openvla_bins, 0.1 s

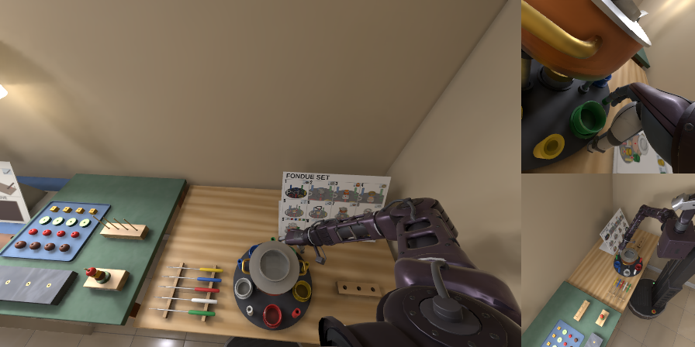R 122 296 755, -1 67 74, -95 -23 20, 72, tips 13 -3 105, 20 81 105, 5 81 105, -8 33 55, -18 33 50. Base. Head -17 47. Camera 822, 0 -68 -73

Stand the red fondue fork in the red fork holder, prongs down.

130 126 129 128 128 128 229 128 128 128 128 128 128 128 128 128 128 128 128 128 128 128 128 128 128 128 128
